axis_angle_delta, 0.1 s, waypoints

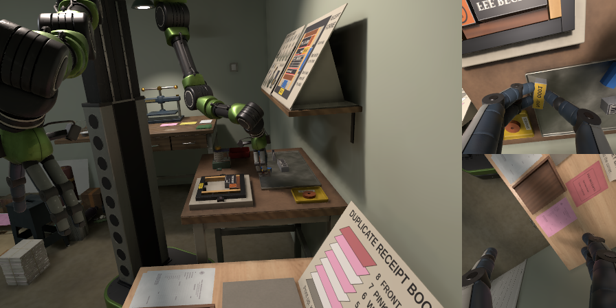R 530 -683 272, 0 0 -100, 100 0 0, 126, tips 0 -75 146, 12 74 147, -12 74 147. L 550 97 76, 11 3 -99, -23 97 0, 13, tips 0 16 145, 12 -14 147, -12 -15 146. Base. Camera 1013 -891 473, -50 82 -29, 86 50 -7

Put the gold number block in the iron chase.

right position: 0.0 0.0 0.0; rotation: -0.65 -0.75 0.09 0.2
left position: -2.1 -2.5 1.8; rotation: 0.08 0.14 -0.99 13.2; gripper: 0.0; thumb: 0.0 -1.0 -0.4; index: 0.0 1.0 -0.3; middle: 0.0 0.6 -0.2
base: -0.1 0.0 0.0
